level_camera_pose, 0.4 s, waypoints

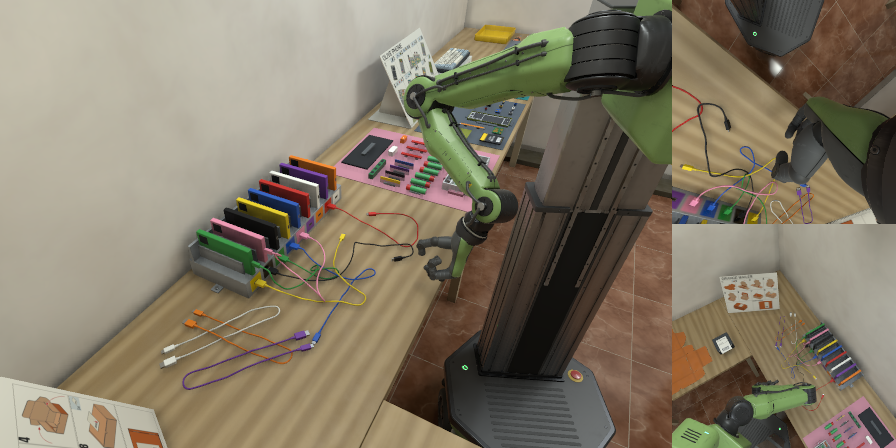R 174 687 709, -85 44 29, 35 88 -32, 13, tips 17 27 107, 17 67 108, 6 43 74, -10 40 66. Base. Camera 789, -2 63 78, 100 2 0
R544672427415544529535588468013t500500500i500500500m500500500r500500500 B500500500

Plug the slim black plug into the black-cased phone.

R543674433410543512544589508013m499500500
